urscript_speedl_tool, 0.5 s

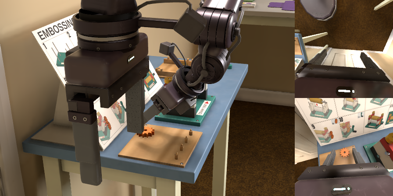R -4 423 903, -60 71 38, 53 0 85, 54. L -43 242 435, 0 100 0, -36 0 -93, 110. Base. Camera 484, -1 39 92, 100 2 0

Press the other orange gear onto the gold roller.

speedl(in_tool([-0.018, 0.002, 0.041, 0.00, 0.00, 0.00]), a=5) # right
rq_move(129) # right
speedl(in_tool([0.000, 0.000, 0.000, 0.00, 0.00, 0.00]), a=5) # left
rq_move(0) # left
set_base([0.000, 0.000, 0.000])
